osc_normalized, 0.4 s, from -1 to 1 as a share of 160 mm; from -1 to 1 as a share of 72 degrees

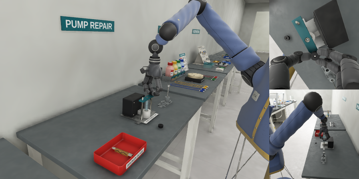R 690 -84 946, 0 1 -100, 53 -85 -1, 12, tips 0 -19 158, 15 17 159, -15 14 159. Camera 715 891 1289, 7 -95 -31, -99 -9 4

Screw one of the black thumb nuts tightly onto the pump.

[0.012, 0.010, 0.007, -0.001, -0.001, -0.581, 1.00, 0.000, 0.013, -0.012, 0.000, -0.012, -0.012, 0.000, -0.014, -0.007]
